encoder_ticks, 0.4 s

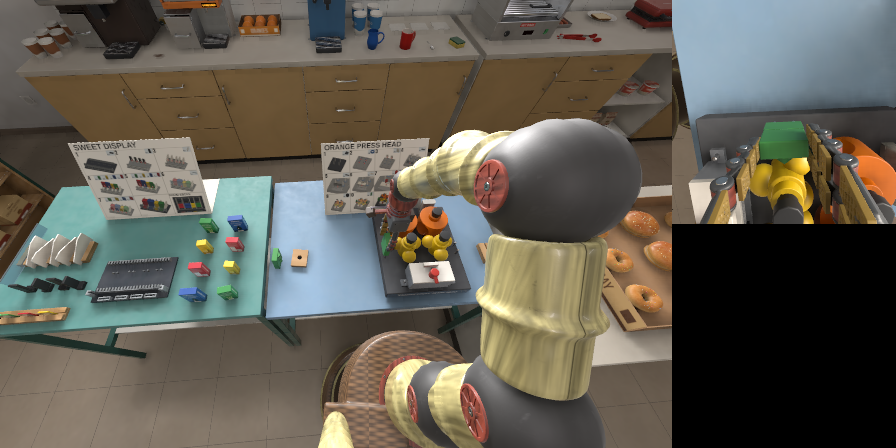R joints -5 1 37 107 0 35 89, 480 42 161, 1 0 -100, 99 12 1, 51. Torso joints 249. Base. Camera 46 196 926, 53 3 -84, 6 -100 0
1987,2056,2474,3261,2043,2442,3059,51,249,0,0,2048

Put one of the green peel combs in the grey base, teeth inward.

1992,2063,2478,3258,2043,2435,3054,42,249,0,0,2048
